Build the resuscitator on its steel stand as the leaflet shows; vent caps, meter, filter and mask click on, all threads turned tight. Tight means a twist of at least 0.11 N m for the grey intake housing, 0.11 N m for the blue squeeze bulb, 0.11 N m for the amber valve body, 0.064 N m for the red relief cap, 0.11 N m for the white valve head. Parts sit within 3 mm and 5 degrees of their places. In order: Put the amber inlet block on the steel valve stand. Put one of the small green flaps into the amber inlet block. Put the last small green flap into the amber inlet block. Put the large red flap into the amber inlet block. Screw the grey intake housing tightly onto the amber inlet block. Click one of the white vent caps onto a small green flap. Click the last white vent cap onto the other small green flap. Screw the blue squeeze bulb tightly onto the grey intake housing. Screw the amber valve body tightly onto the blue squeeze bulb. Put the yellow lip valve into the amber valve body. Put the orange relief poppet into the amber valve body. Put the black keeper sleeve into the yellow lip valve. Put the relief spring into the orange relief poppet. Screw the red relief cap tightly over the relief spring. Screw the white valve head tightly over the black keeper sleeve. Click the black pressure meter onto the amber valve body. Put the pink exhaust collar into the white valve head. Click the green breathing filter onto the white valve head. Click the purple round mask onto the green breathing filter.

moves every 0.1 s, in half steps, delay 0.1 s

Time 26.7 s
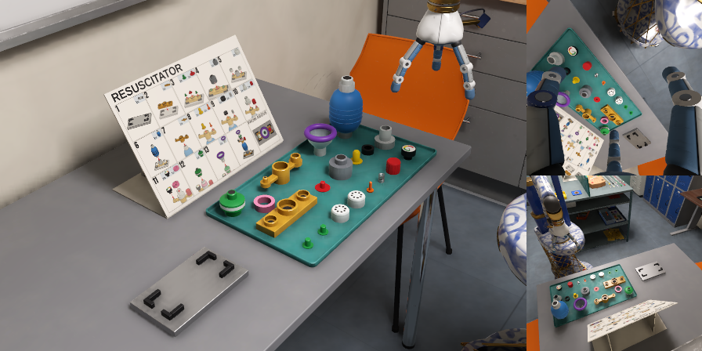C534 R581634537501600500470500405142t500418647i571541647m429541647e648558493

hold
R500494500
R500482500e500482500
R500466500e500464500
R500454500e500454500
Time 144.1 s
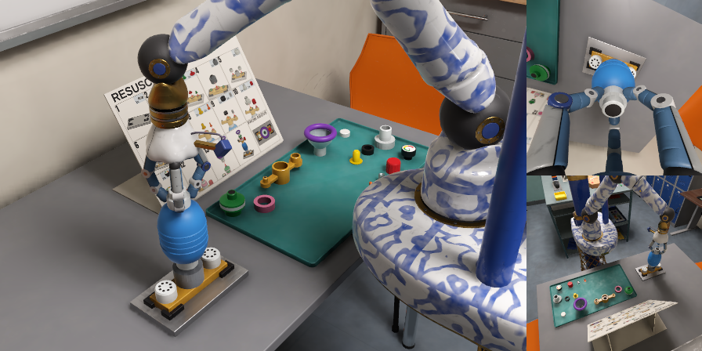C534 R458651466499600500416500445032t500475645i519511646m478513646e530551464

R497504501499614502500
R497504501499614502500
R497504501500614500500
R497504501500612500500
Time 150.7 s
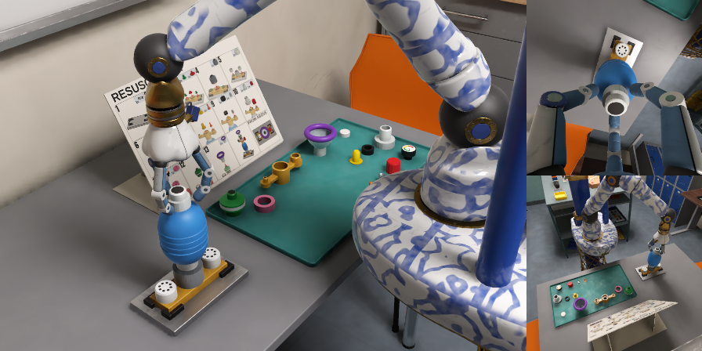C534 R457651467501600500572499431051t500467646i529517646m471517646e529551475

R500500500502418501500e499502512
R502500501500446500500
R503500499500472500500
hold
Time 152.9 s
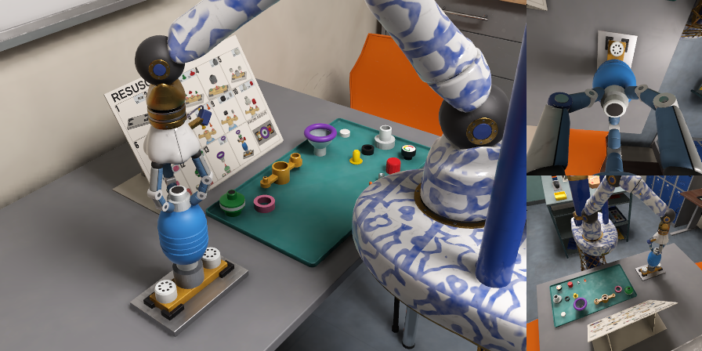C534 R457652467501600499536499407033t500476645i522512646m479512645e529551473

R501498498498608499500
R500498500498610499500
R500500500500608500500
R501500498499608502500
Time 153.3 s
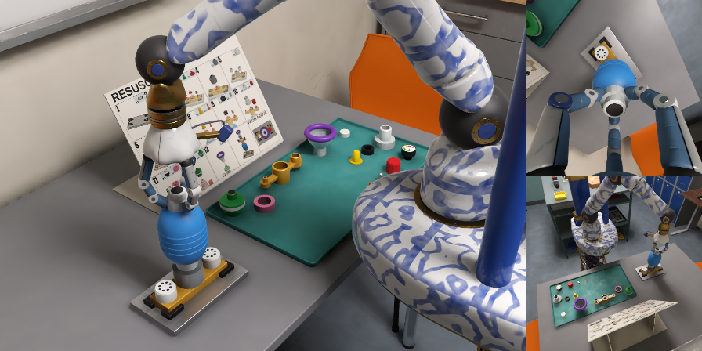C534 R457652467500600499458500409033t500476645i522512646m479512645e529551468

R501500498499608502500
R500500500497608501500e502502472
R500500500498606499500
R498500499500608500500
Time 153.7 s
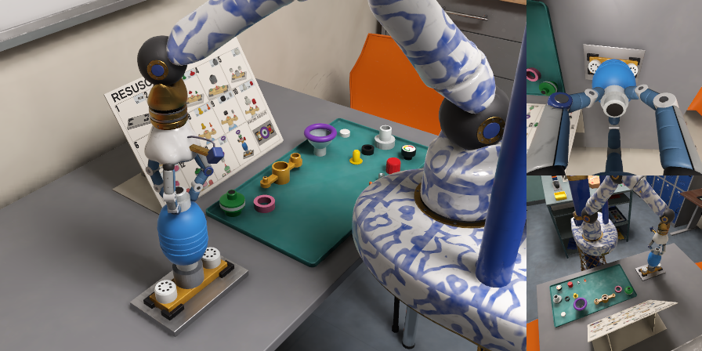C534 R457652467500600499406499466033t500476645i522513646m479512645e530551463

R500500500500610500500
R500500500499608502500
R500500500499608502500
R500500500499608502500
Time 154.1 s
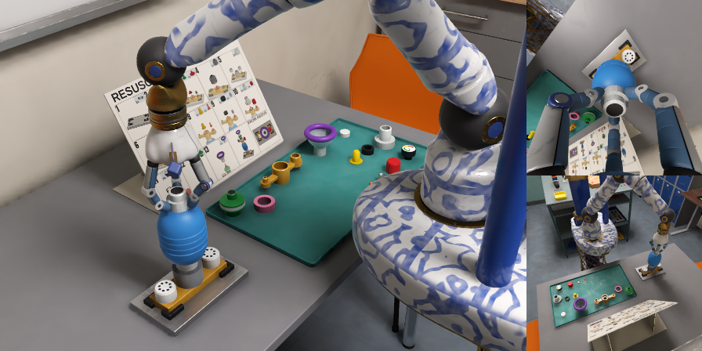C534 R457652467499600500410499544033t500476645i522513646m479512645e530552457

R500500500499608502500e501508467
R500500500500608500500
R499500497500608500500
R500502500500608500500
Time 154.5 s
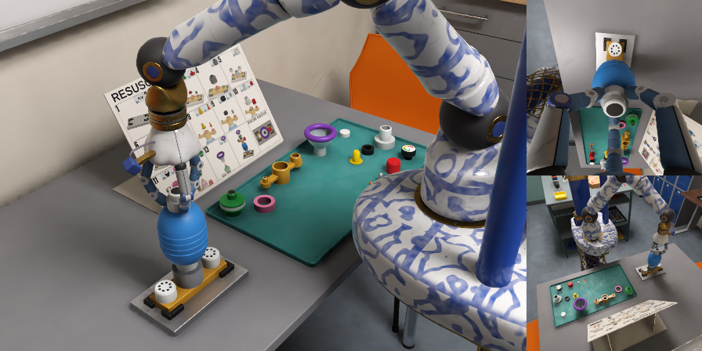C534 R457653467500600501469499595033t500476645i522513646m479512645e530554451

R500502500499608502500
R500500500499608502500
R500502500500608500500
R500502500500608500500e494520465
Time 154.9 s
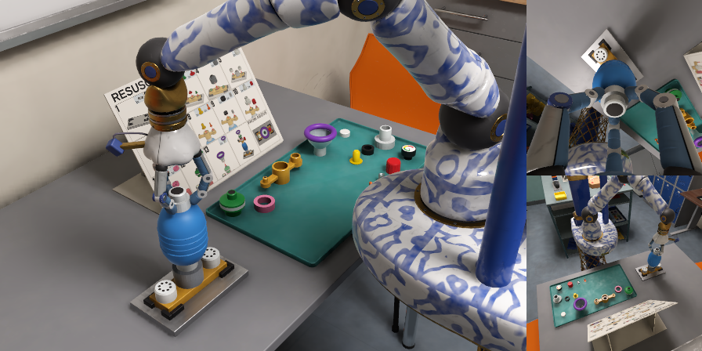C534 R457653467500600501545499589033t500476645i522513646m479512645e529556446

R500502500500608500500
R500502500500608500500
R500502500498608499500i472482482m527485483
R500502500498604499500
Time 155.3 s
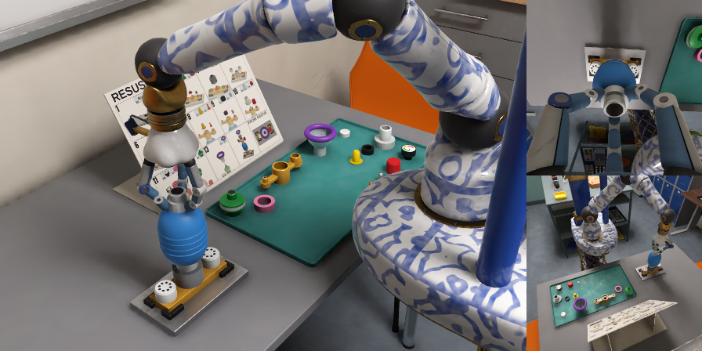C534 R457653467501600501596499529033t500476645i522512646m479512645e528560439

R500502500500582500500e496520473
R502502501500554500500i469486482m524482484
R502502501500528500500
Ri467489482m521479485
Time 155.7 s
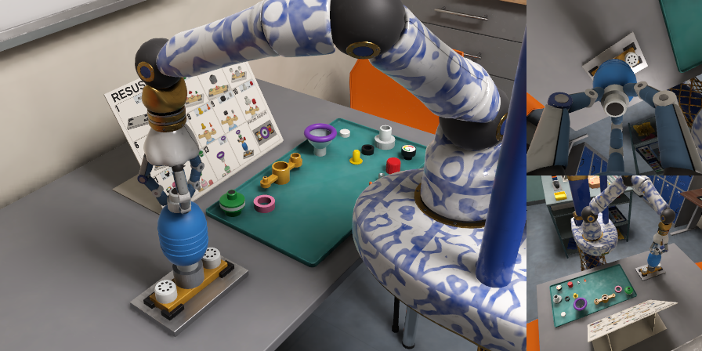C534 R457653467500600500598500478033t500476645i525508645m483516645e527564434

Ri466491482m520477485
hold
Rt500516492i475490487m518485489
Rt500506498i490498497m506494497
Rt500499500i500500501m499500500
Rt500499500i501501500m499500500
Rt500499500i501501500m499500500
Rt500498500i502501500m499501500
Rt500494500i505504500m494502500
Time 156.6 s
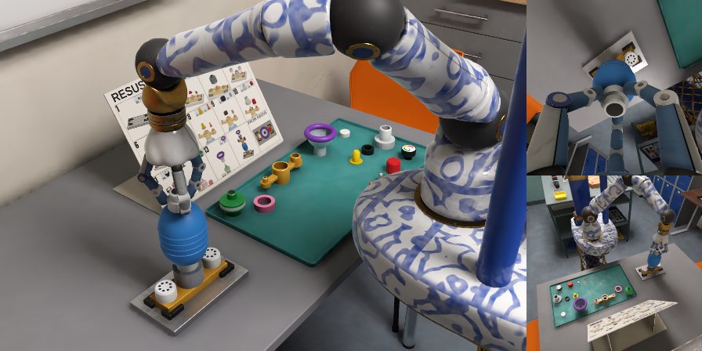C534 R457653467500600500597500476037t500473645i527508646m481517645e527564434

Rt500486501i508509501m485504501
Rt500489501i507509500m485503501
Ri504507500m490501501
Ri502504500
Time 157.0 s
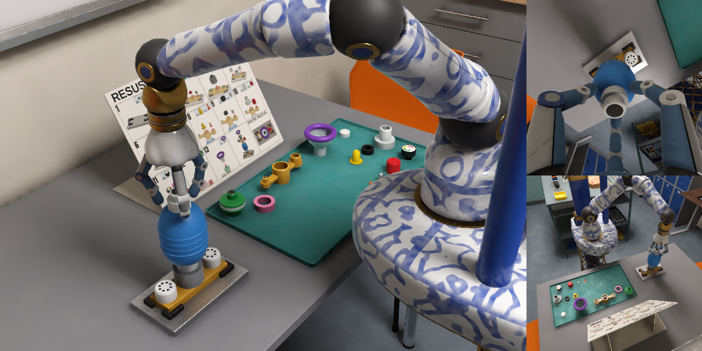C534 R457653467501600500597500476058t500462646i533516647m469520646e527564434

hold
R500498500
R500492500t500499500i500501500
R500482500
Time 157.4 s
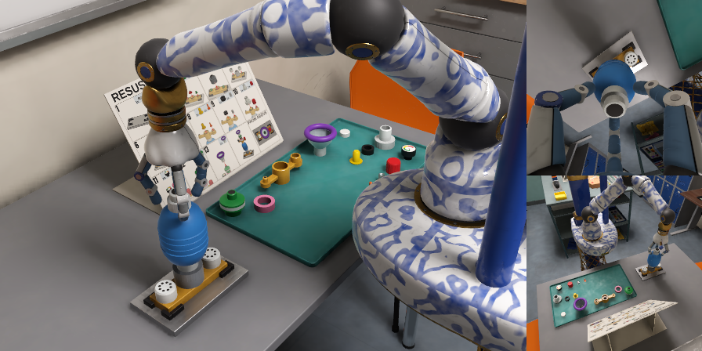C534 R457653467501600500597500476063t500461646i535519646m466520646e527564434

R502466501
R502454504
R509446516500498500500
R516446530500496500500
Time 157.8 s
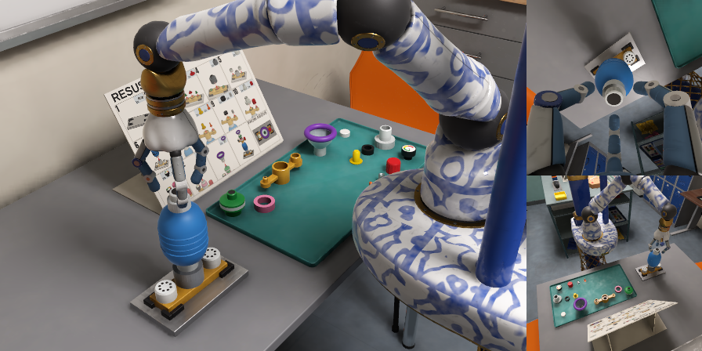C534 R458645468500600500597500476064t500460646i535520646m465520646e529562435

R526452551501492498500
R533466570499488497500
R542482585498486499500
R545494595500484500500
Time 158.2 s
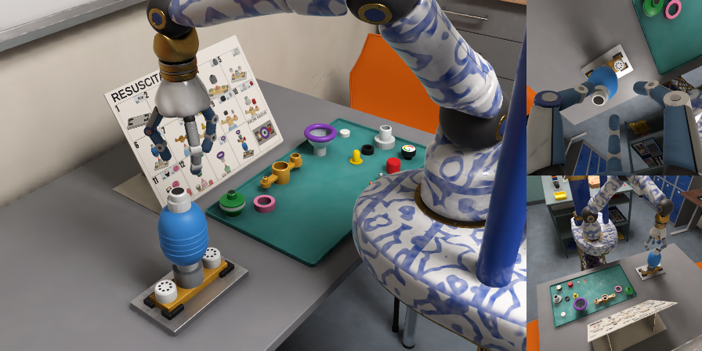C534 R464636479501600500599499483064t500460646i535520646m465520646e533555440

R547506596503484499500e503484536
R547514596503484499500e498490535
R546522593500484500500e493492539
R546526593500484500500
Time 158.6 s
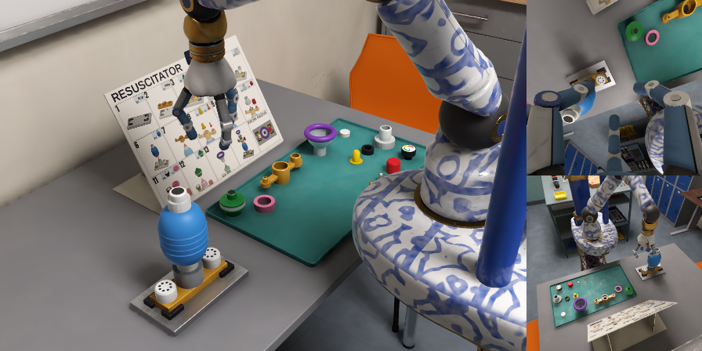C534 R474638499501600500600499495064t500460646i535520646m465520646e534551449

R546532593503484499500
R545538590503484499500
R545542588500484500500
R544544589500484500500
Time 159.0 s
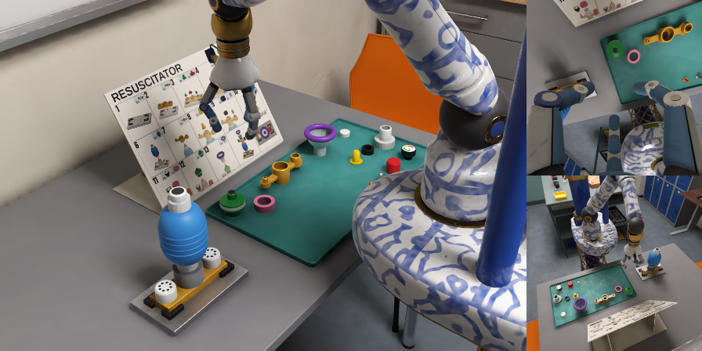C534 R484645519501600500600499507064t500460646i535520646m465520646e531551459

R542548585503484499500
R541552583503484499500
R539558579502484501500
R539562579502486501500
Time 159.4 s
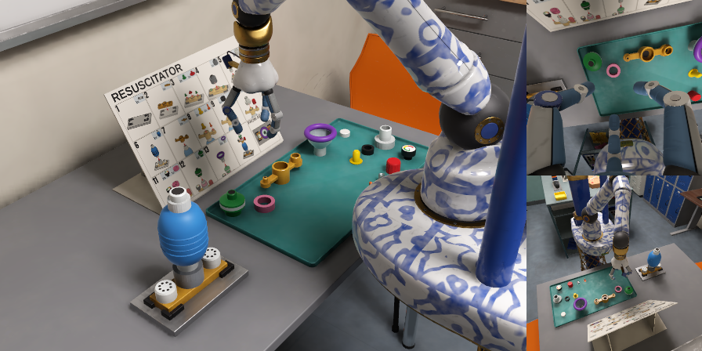C534 R493656537501600500598499519064t500460646i535520646m465520646e526554471

R536568572502486501500
R532572567502484501500
R529576558502486501500
R522576546502490501500
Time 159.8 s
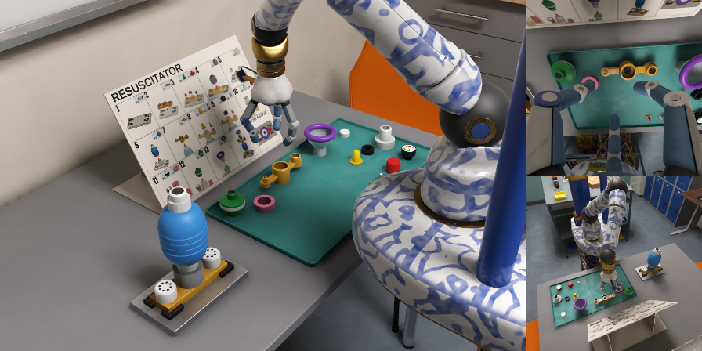C534 R500672552501600500595499530064t500460646i535520646m465520646e520561486

R515570532
R509560518500498500500
R504544508e484528516
R501532503502498501500
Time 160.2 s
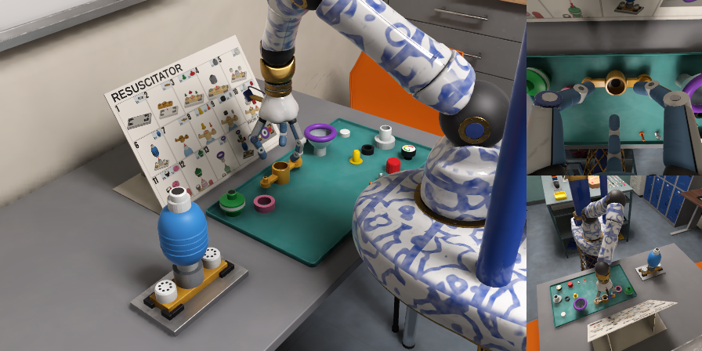C534 R503686558501600500594499533064t500460646i535520646m465520646e517569497

R500520500
R502512501
R500506500
hold
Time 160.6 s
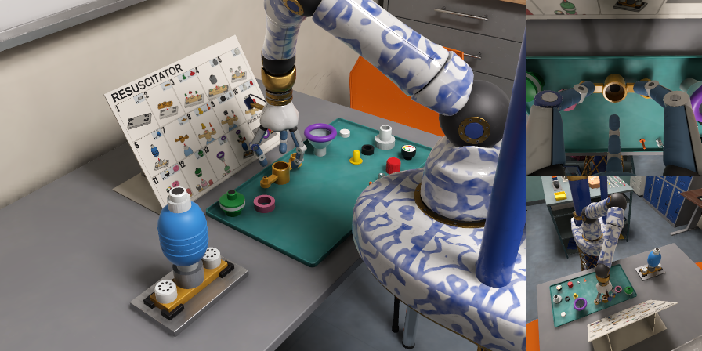C534 R504690558500600501594499534064t500460646i535520646m465520646e515572498

hold
hold
R500504500t500504500i496498500m504498500
R501510503498500499500
R501518503t500504500i496498500m504498500
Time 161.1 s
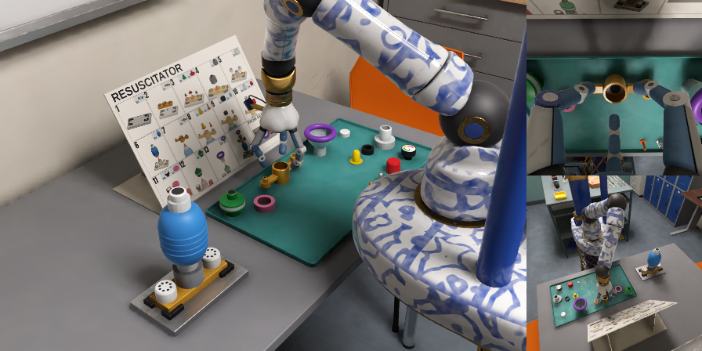C534 R504691558500600500594500534060t500462646i533519646m467519646e515572498

R501522503t500504500i496498500m504498500
R502520501t500504500i496498500m504498500
R502516501t500504500i496498500m504498500
Rt500504500i496498500m504497500
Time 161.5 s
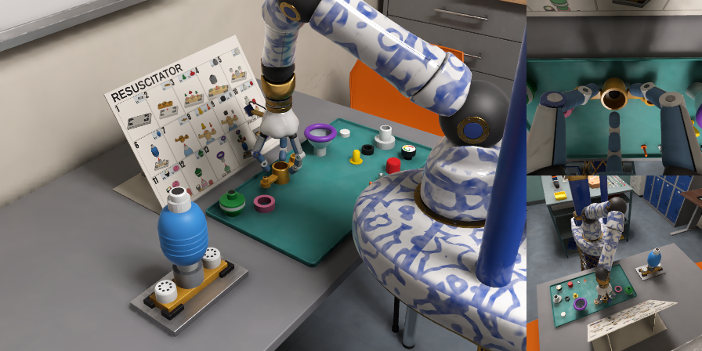C534 R504695559501600500594499534050t500467646i528517646m472517646e514575500

Rt500504500i496497500m504497500
Rt500504500i496497500
Rt500504500i496497500m504498500
Rt500504500i496498500m504498500
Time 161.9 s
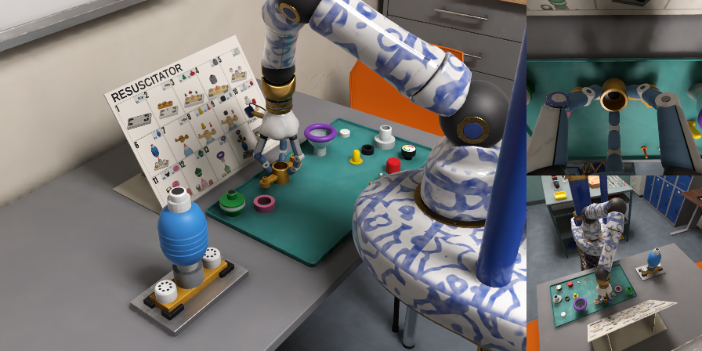C534 R504696559501600500594499534040t500472646i524514647m476514646e513576501

Rt500503499i495497498m505497498
Rt500512495i483490492m516490492
Rt500521490i473484484m527485484
Rt500524489i470483482m529484483
R500492500i471484482
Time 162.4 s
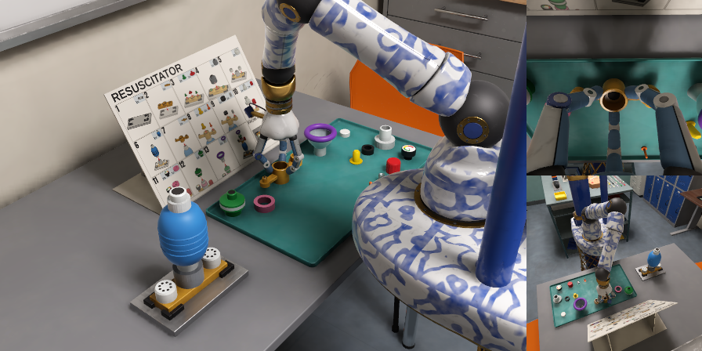C534 R504696559501600500594499534036t500474646i522513646m478513646e513576501

R500480500
R501464498
R499448497500498500500m528483483
R498436496500482500500
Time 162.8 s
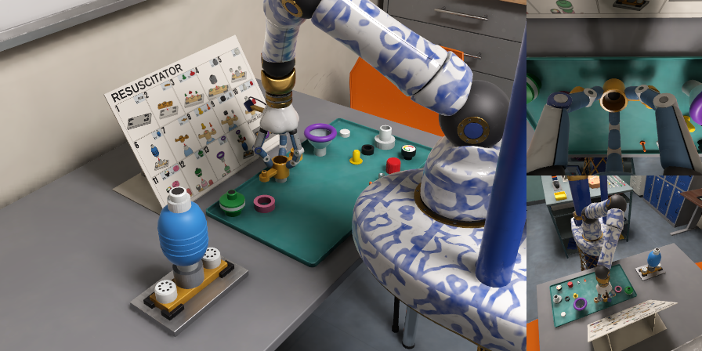C534 R504691558501600500594499534035t500474646i522513646m478513646e515573499

R496430492500460500500
R493430486500432500500i473483483
R490432479501412498500
R489434473499398497500
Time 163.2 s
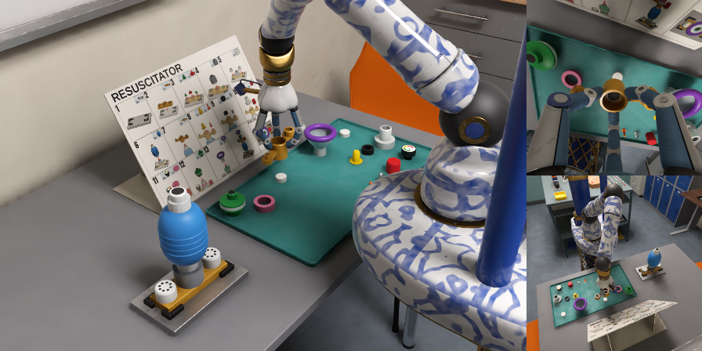C534 R502676556500600500575500566035t500474646i521513646m477512645e521564495

R485436468499390497500
R482438466500386500500e544458481
R481442461500388500500
R478446457501388498500
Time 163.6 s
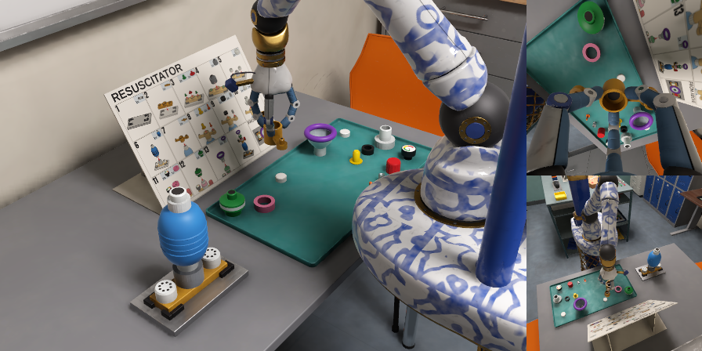C534 R499663549500600501505499600035t500474646i521513646m477512645e530553491

R478446454499386497500
R476450453498388499500
R476452450500386500500i474482483m529485483
R474456449500388500500
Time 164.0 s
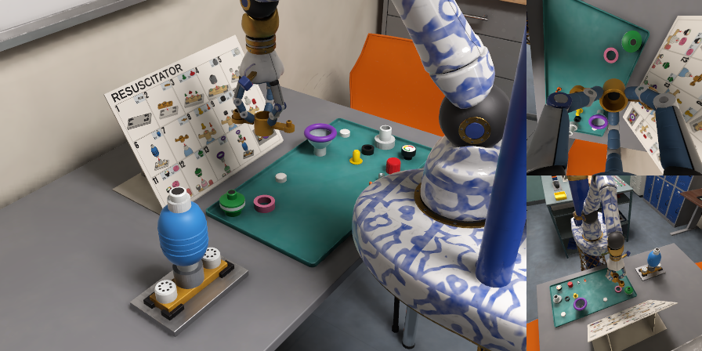C534 R494652539500600501429499571035t500474646i521513646m477512645e540546487

R473458446501388498500
R473462446501388498500
R473462443498388499500
R473464443498388499500
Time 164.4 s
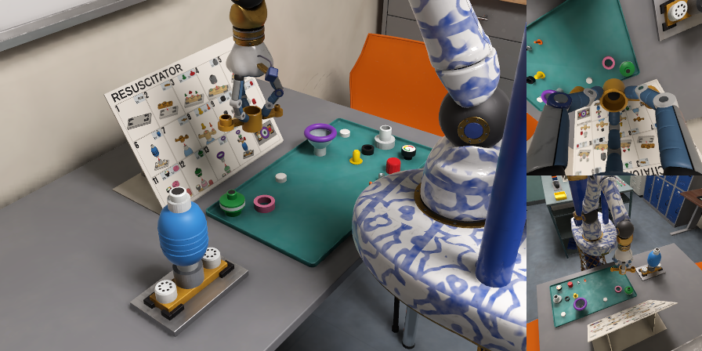C534 R488643528499600501400499495035t500474646i522512646m478513645e547542485

R471466442500386500500
R471468442500388500500
R470470441500388500500
R470472441500388500500
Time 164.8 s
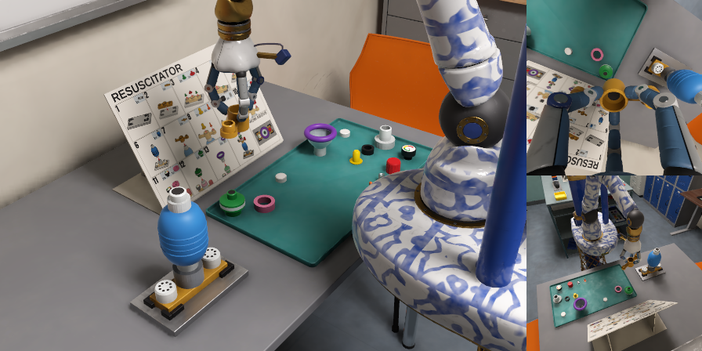C534 R482636516499600500437500423035t500474646i522512646m478513645e550541483

R471474440501388498500
R471476440501388498500e493502488
R468478436500386500500
R468482436500388500500
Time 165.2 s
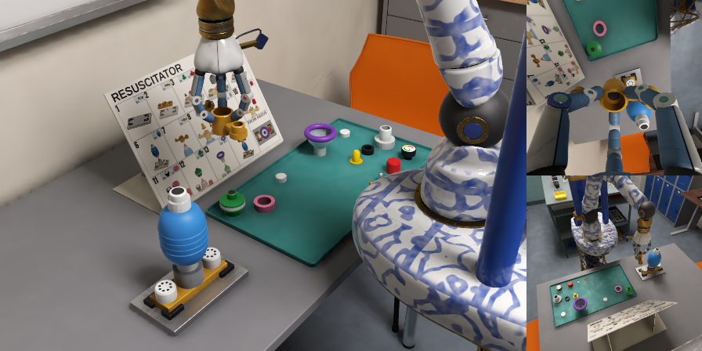C534 R475630503500600500515500401035t500474646i522512646m478513645e550541481

R470484437500388500500
R470486437500388500500
R471488440500392500500t500523489i472483483m527484484
R475492452500414500500
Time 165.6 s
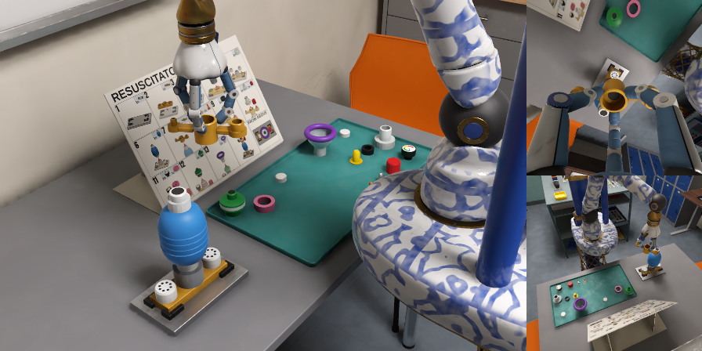C534 R469627489500600500583500444035t500474646i522512646m478513645e547542480

R483496464500438500500
R486498471498450499500
R487500472498452499500e486512539
R484504466500448500500e478524577
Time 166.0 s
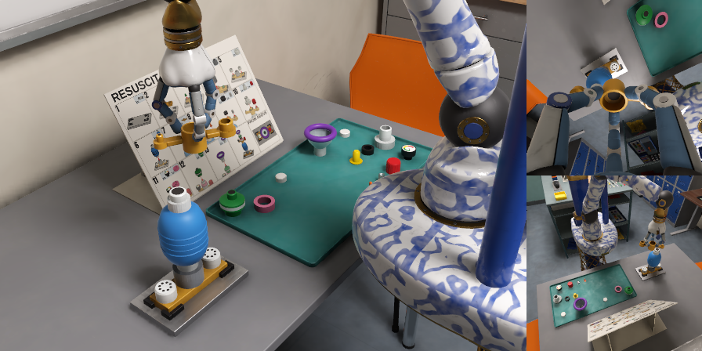C534 R464626481501600500599499488035t500474646i522512646m478513645e543543481

R478506454500440500500e462546600
R473510443499440502500e446564591
R472520445499456502500e448558557
R478528457499474502500e458540520
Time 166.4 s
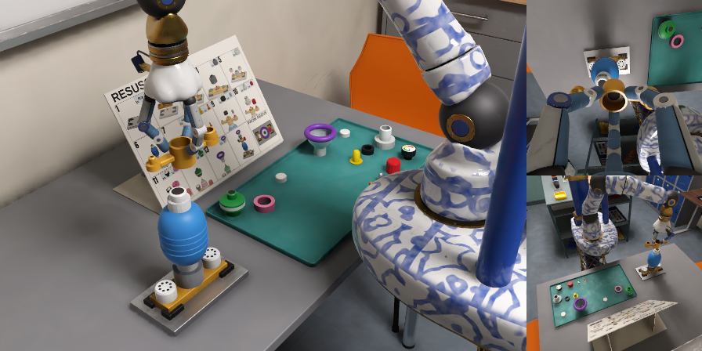C534 R460628472501600500596499529035t500474646i522513646m478513645e536552498

R490532472
R497528491
R501520498
R501512498
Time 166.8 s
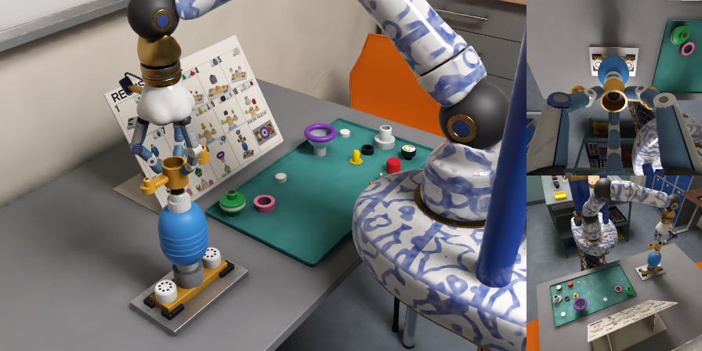C534 R457635467501600500593499536035t500474646i522513646m477513645e530558501

hold
R500500500
hold
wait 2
R500502500500494500500
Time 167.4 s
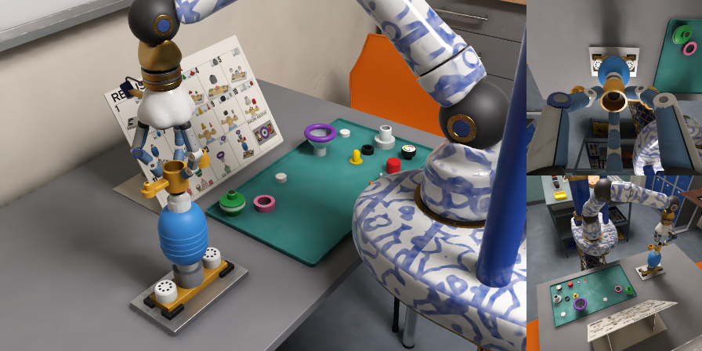C534 R457636467501600500593499536035t500474646i522513646m477513645e529558501

R500506500501490503500e499506509
R500510500501492503500
R501512498
R499514497500498500500
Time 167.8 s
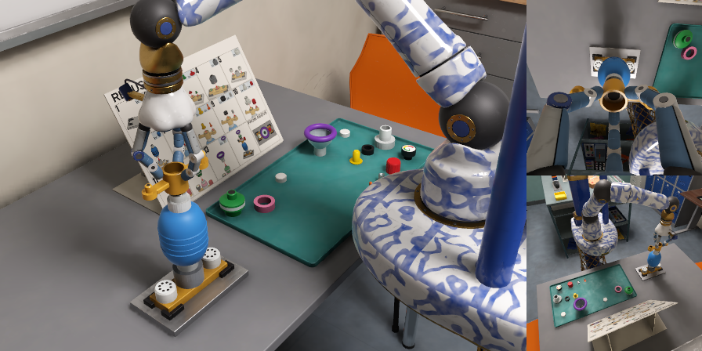C534 R457637467500600500592500540035t500474646i522513646m477513645e529559502

R500516500
R500512500
R500508500
hold
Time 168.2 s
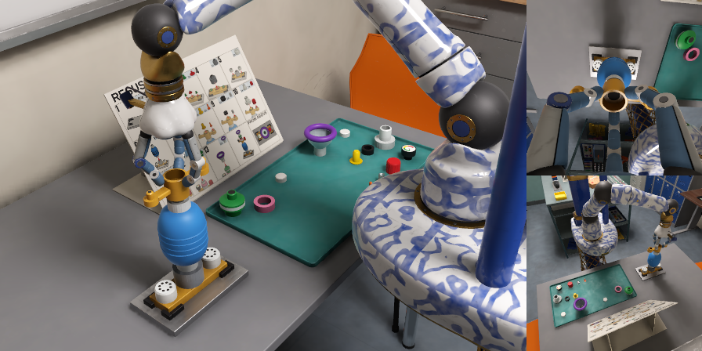C534 R457640467500600500591500541035t500474646i522513646m478513645e528560503

hold
hold
R500502500500520500500
R500502500500544500500
R500504500500572500500
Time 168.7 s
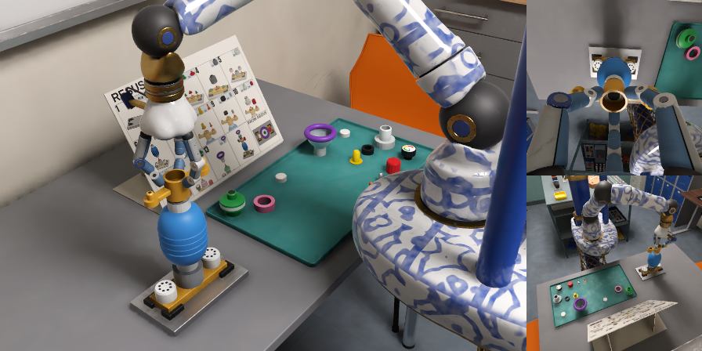C534 R457640467500600500593500536035t500474646i522512646m478513645e528560502

R500504500499596502500
R500502500499608502500
R500502500500610500500
R498504499500610500500
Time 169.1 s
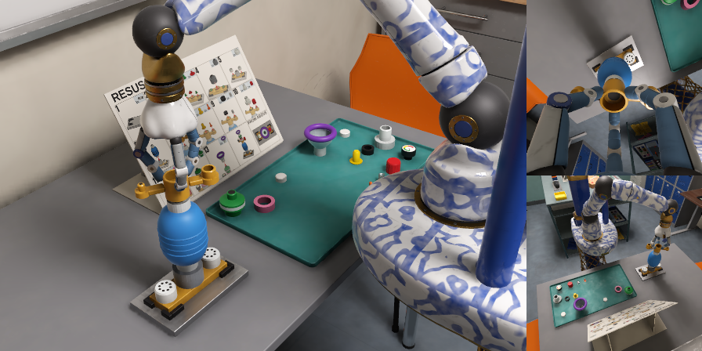C534 R457640467499600501597501474035t500474646i522512646m478513645e530556497

R498502499500610500500
R500502500497610501500
R500502500497610501500
R500502500500610500500
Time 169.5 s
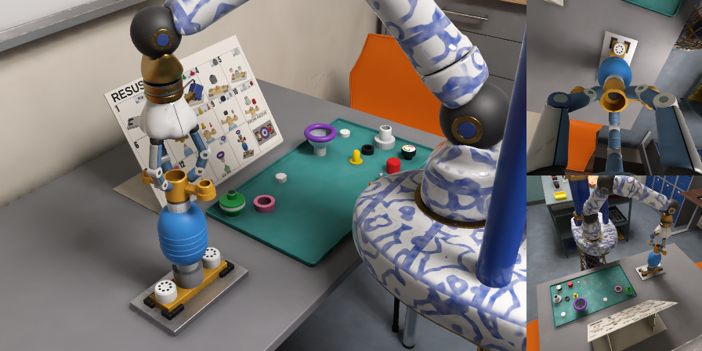C534 R457641467500600501549500413035t500474646i522512646m478513645e531553491

R498502499500610500500
R500502500500610500500
R499502502499608502500
R498502499499608502500
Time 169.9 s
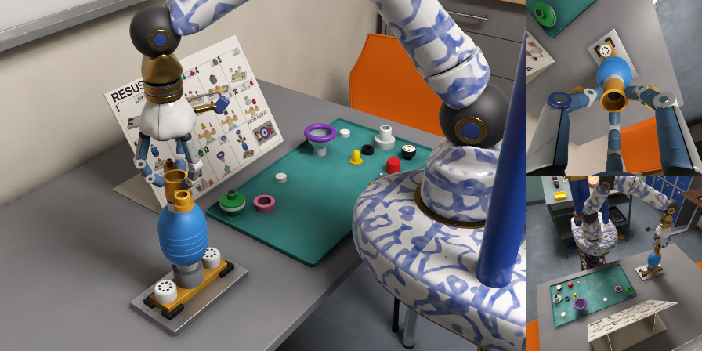C534 R458641467501600500471501404035t500474646i522512646m478513645e532551485

R500502500497610501500
R500502500498608499500
R499502502500610500500
R499502502500610500500
